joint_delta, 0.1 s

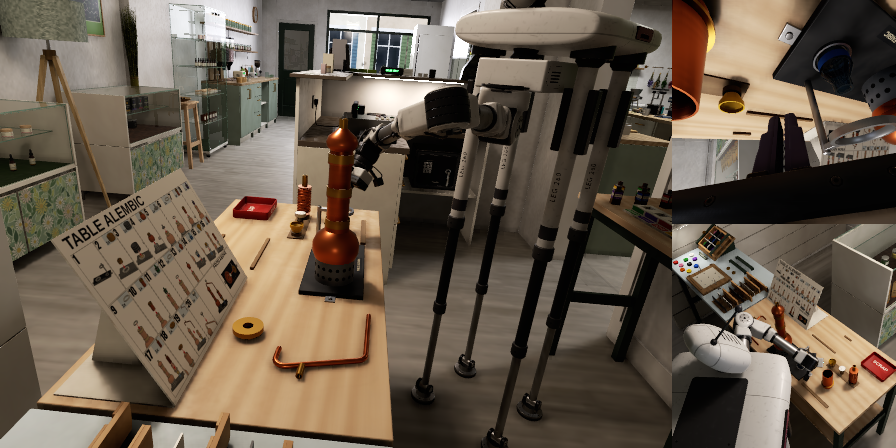R joints -16 101 108 134 130 87 60, 606 -263 123, 62 -5 -78, 9 100 0, 4. Torso joints 671. Base. Camera 1415 631 511, -63 -69 -35, -75 66 6

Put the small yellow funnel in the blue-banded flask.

R507485466411392444594503 B500500500
